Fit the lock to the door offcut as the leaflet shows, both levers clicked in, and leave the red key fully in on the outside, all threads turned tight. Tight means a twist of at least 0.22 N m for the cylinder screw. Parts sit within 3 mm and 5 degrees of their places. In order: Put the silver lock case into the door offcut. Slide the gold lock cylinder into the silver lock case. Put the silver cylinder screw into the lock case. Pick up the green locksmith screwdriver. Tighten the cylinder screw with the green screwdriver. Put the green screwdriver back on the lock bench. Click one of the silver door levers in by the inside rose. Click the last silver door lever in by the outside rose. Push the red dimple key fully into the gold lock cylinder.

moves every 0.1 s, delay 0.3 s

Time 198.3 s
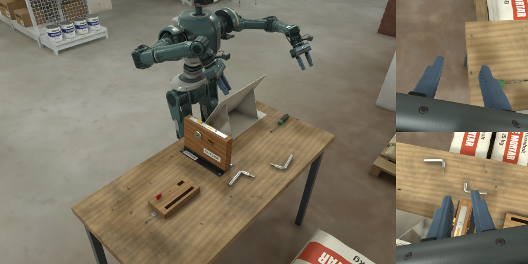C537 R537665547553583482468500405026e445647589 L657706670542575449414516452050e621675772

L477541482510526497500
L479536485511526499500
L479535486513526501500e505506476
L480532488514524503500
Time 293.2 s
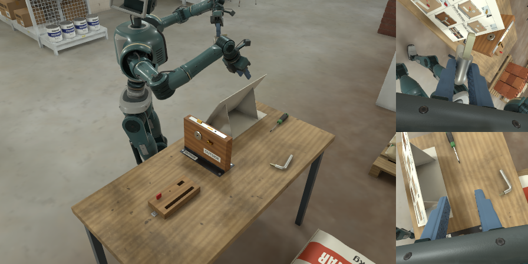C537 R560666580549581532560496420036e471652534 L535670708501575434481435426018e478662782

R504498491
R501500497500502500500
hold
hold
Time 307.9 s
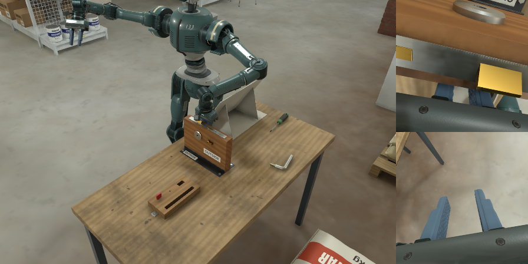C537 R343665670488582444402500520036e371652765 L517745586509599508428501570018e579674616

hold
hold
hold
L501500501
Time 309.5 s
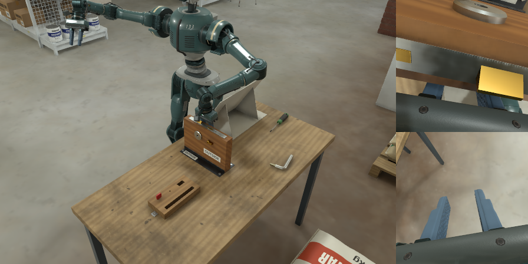C537 R343665670488582444402500520036e371652765 L518745586510599509428501570036e578674615

L523468490498496498500
L539477481495489498500
L550489475492483497500
L552499475489478497500
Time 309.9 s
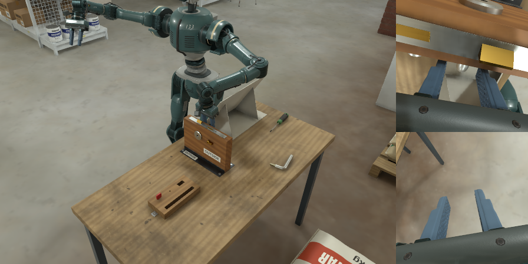C537 R343665670488582444402500520036e371652765 L521734585512599509427502569043e581670617

L546504478488476497500
L541506481488475497500
L537508483487474497500
L535509485487474498500
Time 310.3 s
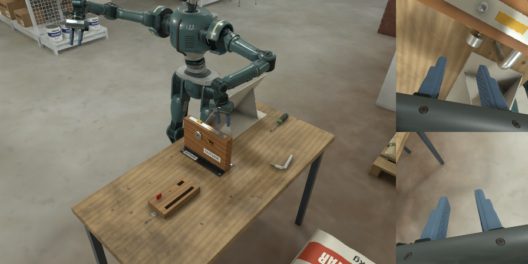C537 R343665670488582444402500520036e371652765 L542730575514599500412513545043e592666625

L533510487488475498500
L532511489488475498500
L531512490487475498500
L530513490487474498500
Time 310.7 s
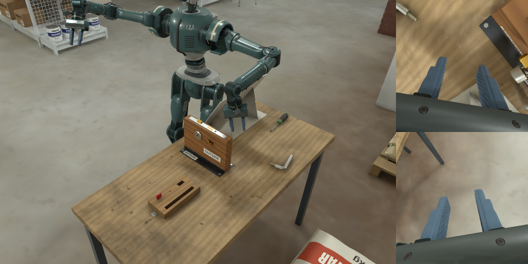C537 R343665670488582444402500520036e371652765 L558733568520597488402521505043e597663630

L530515491488474499500
L530517492488475499500
L530519493487474499500
L531523494487474499500
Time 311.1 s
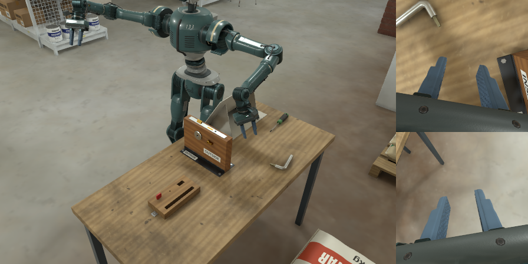C537 R343665670488582444402500520036e371652765 L571739563529594480409520464043e599662632

L532526494488476499500
L532531494489479500500
L530533493491483500500
L522529494494490500500
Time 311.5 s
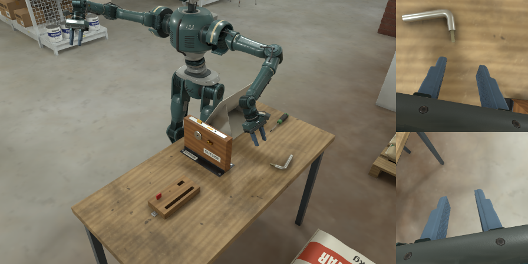C537 R343665670488582444402500520036e371652765 L584748560538589475429511430043e598664631

L513520496497496500500
L506510498
hold
L500500500
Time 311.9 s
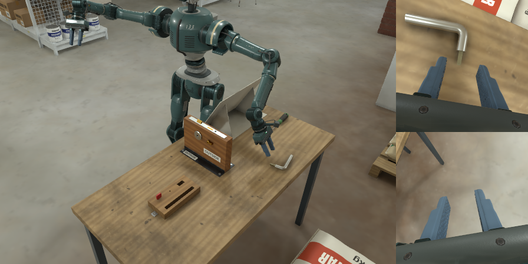C537 R343665670488582444402500520036e371652765 L596761558543586474445502416043e595669628

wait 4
L500500499
hold
hold
hold
L505509499500499500500
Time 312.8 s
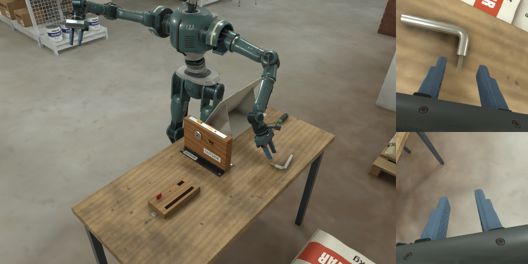C537 R343665670488582444402500520036e371652765 L596763557543586474446502416043e594670628

L510519497
L512525496500499500500
L512524494e487512491
L510519495e488511491
L507513495
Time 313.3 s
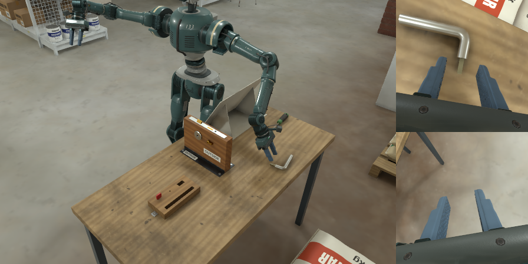C537 R343665670488582444402500520036e371652765 L599768556544586474447502415043e592673626

L505510498
L503506498
L501504499
hold
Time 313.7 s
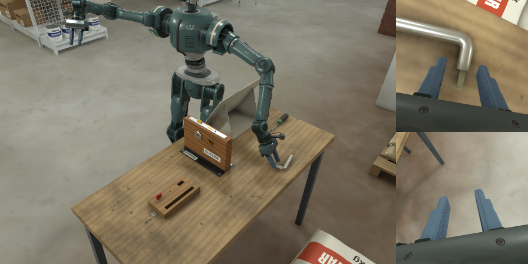C537 R343665670488582444402500520036e371652765 L603776554544586475447502415043e588678623

hold
hold
L501499500500500500460
L501499500500500500460
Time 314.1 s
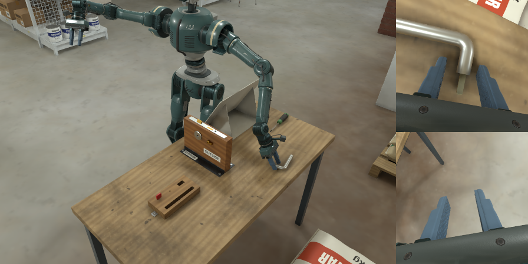C537 R343665670488582444402500520036e371652765 L603777554544586475447502415043e587678623

L500500499500500500460
hold
L500500500
hold
L500493502
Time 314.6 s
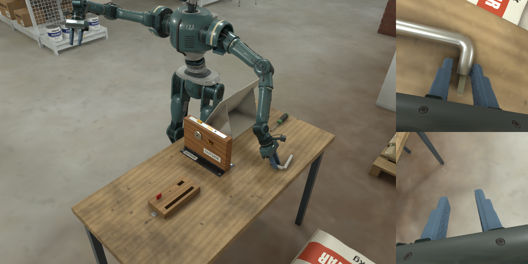C537 R343665670488582444402500520036e371652765 L604777554544586474447502415019e587679623

L499480504501500499500
L492466505501501498500
L481457507501504499500
L470453508501508500500
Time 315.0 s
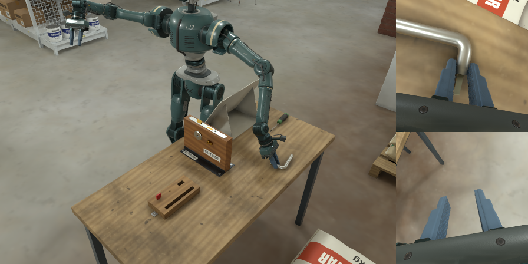C537 R343665669488582444402500520036e371652765 L604775554544586475447502415018e589676624

L462453510500512500500
L456455511500516500500
L453457511500519501500
L451458511500522501500
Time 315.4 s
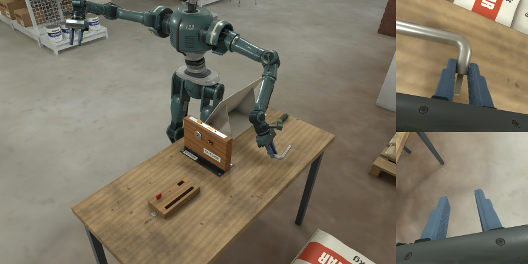C537 R343665670488582444402500520036e371652765 L594756557542586472440503420018e598665631

L450459512499525501500
L449460512499526501500
L448461512499527500500
L447462512500528500500
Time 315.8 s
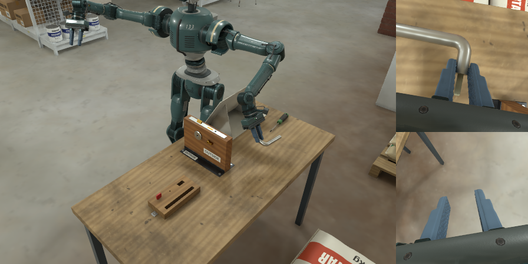C537 R343665670488582444402500520036e371652765 L574738562531586460419502441018e603658637

L448462513500529501500
L448462513499529501500
L447462514499529501500
L448463514499529501500
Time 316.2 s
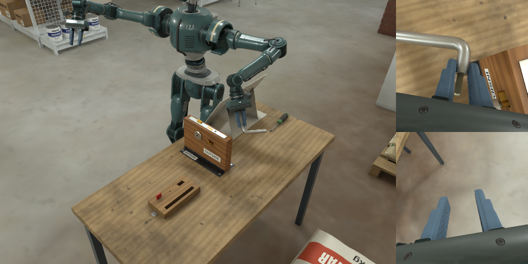C537 R343665670488582444402500520036e371652765 L552721568512586450402501478018e604656640

L448462514499529501500
L447461515499528501500
L447461516499528501500
L448460516499528501500
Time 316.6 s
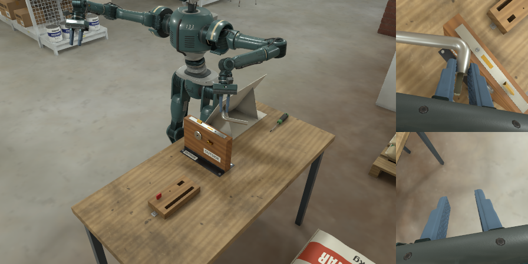C537 R343665670488582444402500520036e371652765 L529704574489585448402500521018e602658637

L450461515499526501500e473505471
Re501498501 L450461515499524501500e468501470
L450460516499524501500
L456463515499521501500
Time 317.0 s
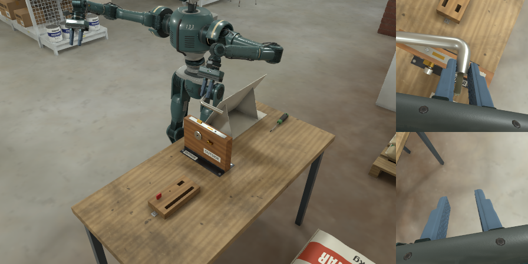C537 R343665670488582444402500520036e371651765 L507687581468584457419500559018e593661625

L465470512499517501500
L475478508499512501500
L485486505500508501500
L492492503500504501500
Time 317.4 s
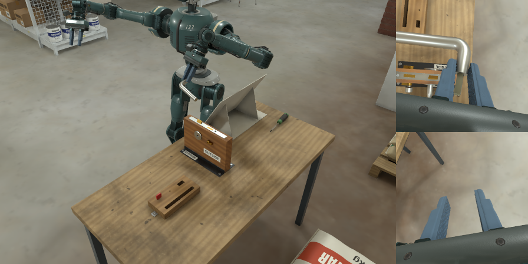C537 R343665670488582444402500520036e372651765 L487671588455583469443500582018e577660614

hold
hold
hold
hold
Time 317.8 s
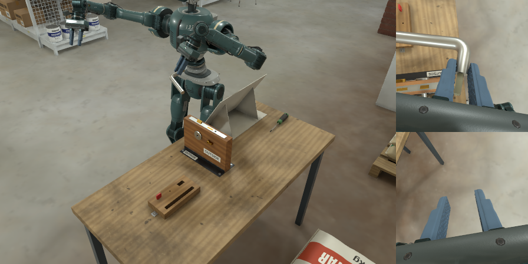C537 R343665670488582444402500520036e372651765 L481666590451583474452499588018e573659611

hold
L500500500
hold
L500500500
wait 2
B501499501
B502498506
B505495514
B508492522
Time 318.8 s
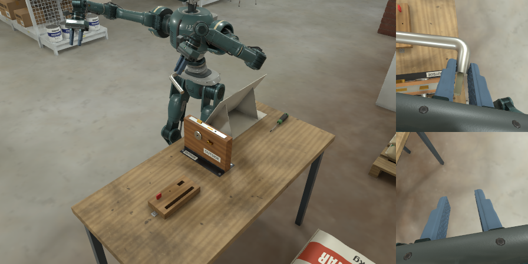C537 R343665670488582444402500520036e371651765 L481666590451583474452499588018e573659612

B511489529
B513487536
B515485543
B518483549
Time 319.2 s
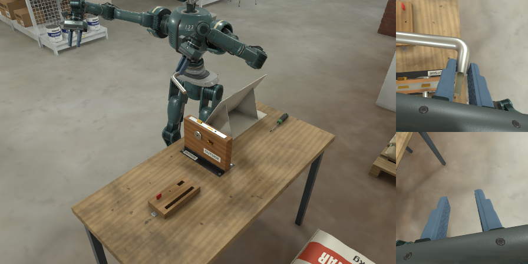C537 R342665661491582443401500515036e365651756 L484666589452583471447499585018e575659616

B521481555
B522479560
B524477566
B526476570
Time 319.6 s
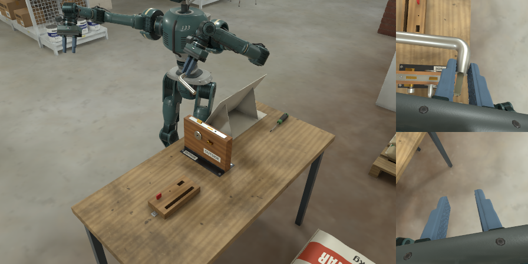C537 R343665639499582443400500502036e351651734 L493666586456583465436499577018e580659625

B527475573
B529474577
B530473580
B531473581
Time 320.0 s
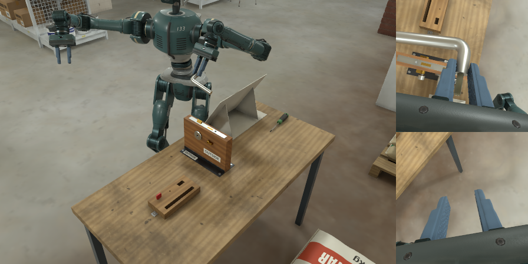C537 R349665605511582444402500481036e338651700 L507666584464583457422499563018e584659641

B531472582
B531471584
B531472583
B531472583
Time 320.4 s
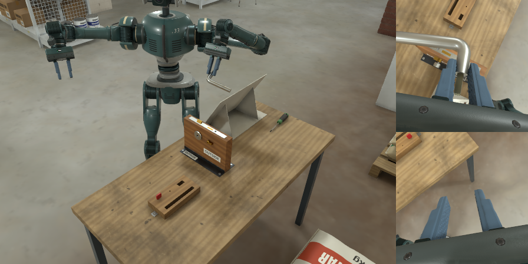C537 R365665568524582448409500458036e332651656 L524666586476583450409499542018e585659660

B531473582
B530473579
B528474576
B527475574
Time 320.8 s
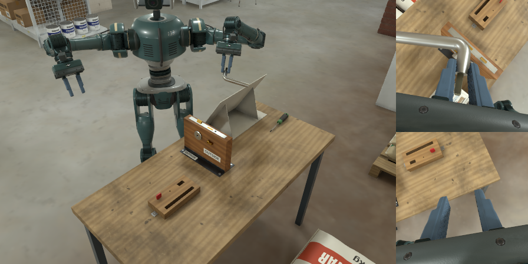C537 R392665535536582456423500437036e337651612 L540666592489583445402499518018e581659679

B526476570
B524477565
B522479560
B520481555
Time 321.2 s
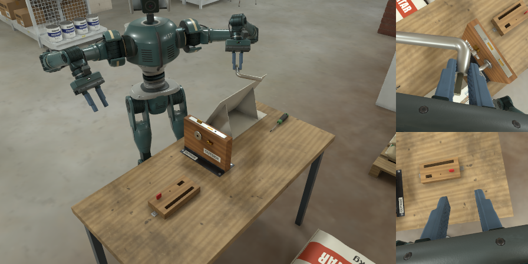C537 R422665511545582465439500421036e351651575 L554666600502583444400499495018e574659694

B518483548
B515485542
B513488535
B510490528
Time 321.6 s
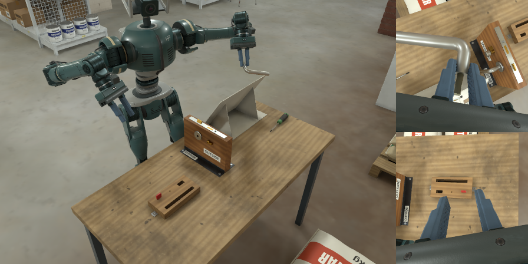C537 R448665498551582474454500411036e366651549 L562666609512583445403499478018e566659704

B508492521
B505495514
L499499500500500499500
hold
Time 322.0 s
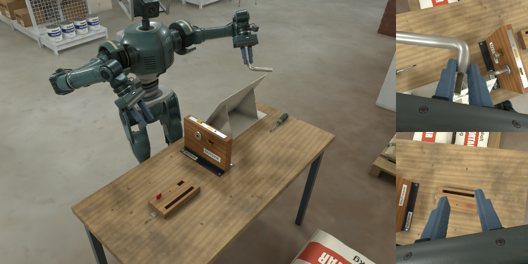C537 R464665492553582479463500407036e376651537 L567666614517583447405499468018e561659709

L500500501
hold
hold
hold
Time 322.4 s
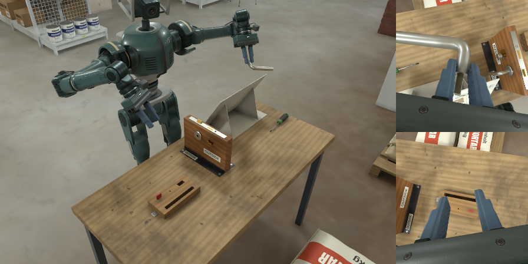C537 R467665492554582480465500406036e377651535 L567666615519583447406500466018e561659709

hold
R505501507497495498511 L492504494498504502500
R511502514494490497500 L483510486496509505500
R516503522492484495500 L473516478495515509500
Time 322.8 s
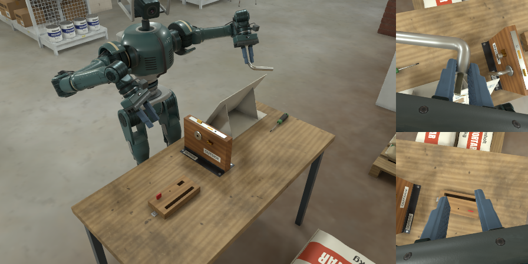C537 R467665492554582480465500406036e377651535 L567666615519583447406500466018e561659709

R520504528490480493500 L467519473493518511500
R521505530488478493500 L462521469492520512500
R520503530487478493500 L461521469492521513500
R519502529487477492500 L460522468492522513500
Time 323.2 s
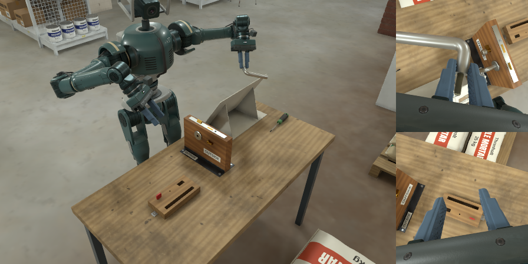C537 R473666500563575483485490402047e374654536 L557673607497580440402486486018e562663707

R518502528488477492500 L460522469491522513500
R518502527488477492500 L464519473492520512500
R517503527488478493500 L471516478493516510500
R516502528488477493500 L478512484495512508500
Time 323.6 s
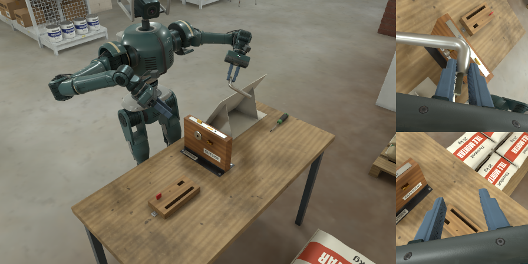C537 R482667513576565493516471406047e372657537 L539682593462568438408468521018e563673697

R516502527487477492500 L485508490497508505500
R515503527487477492500e505503498 L493503495498504502500
R515503527487477492500
R515502526488478493500
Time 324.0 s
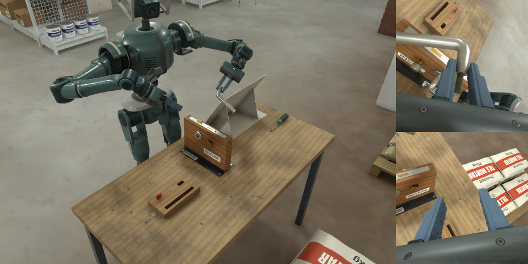C537 R489668525582556509541451423047e374659536 L529688586443558442418459541018e562681689

R515503527487477493500
R515503528487477492500
R516505529487477492500
R517505531487478493500
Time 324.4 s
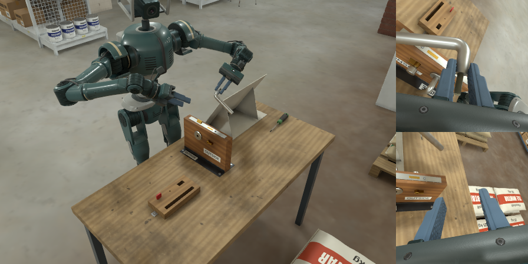C537 R496670536582550527557433452047e379661534 L529688585442557443419459542018e562681688

R519506533487478493500
R522508538488477493500
R525511540489479493500e536506495
R527513539491484494500 Le501497501
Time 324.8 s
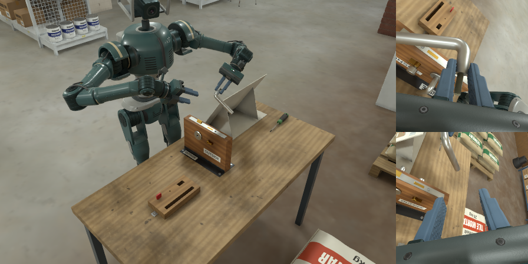C537 R503672550575548545559420486047e389665531 L529688585442558443419459542018e562681689

R526514534494490497500
R521513525497495498500
R514510515499498499500
R507505507
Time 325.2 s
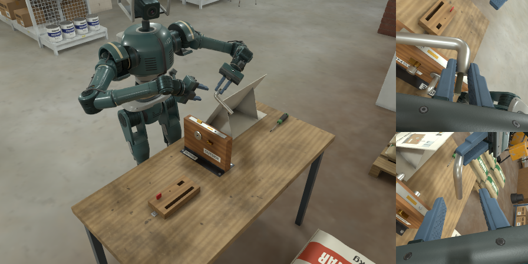C537 R514677566567549556553416511047e405667530 L529688585442557442419459542018e562680689

hold
R500500500
hold
R500501501
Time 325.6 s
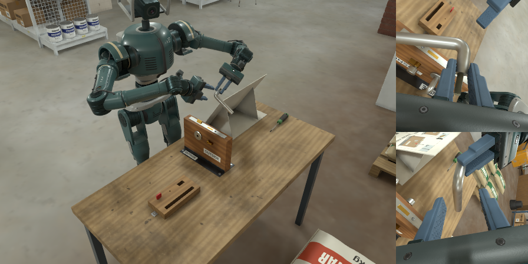C537 R518680570566549557552416513047e409668530 L529688585442558443419459542018e562680689

R503504504505503501500
R506508508510505502500
R506511511515508503500
R506512511518510503500
R509512511517509503500
